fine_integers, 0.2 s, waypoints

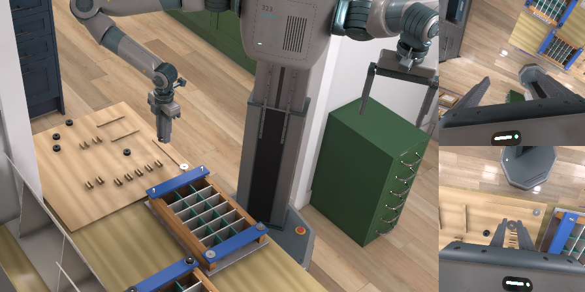R 309 -335 970, 0 0 -100, 56 83 0, 28. L 574 358 1455, 0 0 -100, 0 -100 0, 128. Base. Camera 1837 224 2320, -74 -17 -65, -28 96 7
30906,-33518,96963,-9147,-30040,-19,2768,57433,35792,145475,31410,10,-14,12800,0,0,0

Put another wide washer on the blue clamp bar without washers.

37240,-23061,97865,-9128,-30048,10,0,57682,35818,145365,31404,1,-16,12800,-18,-55,-2
